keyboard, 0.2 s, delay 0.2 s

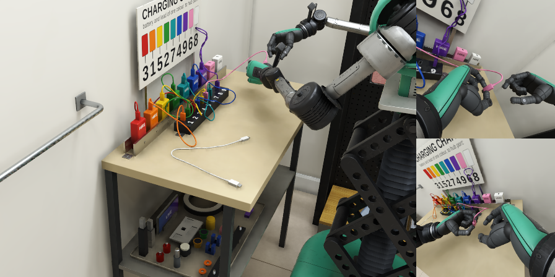R 267 615 1688, -31 58 -75, -92 0 38, 13, tips 15 27 124, 15 66 125, 6 43 74, -10 40 66, -22 39 60. L 224 647 1652, 40 31 86, 90 3 -43, 3, tips 18 -33 106, 18 -57 108, 6 -45 63, -10 -43 56, -22 -41 51. Base. Camera 744, 2 50 87, 100 -4 0

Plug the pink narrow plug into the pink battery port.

R> a8 r1 s3 i1 e1 L> x3
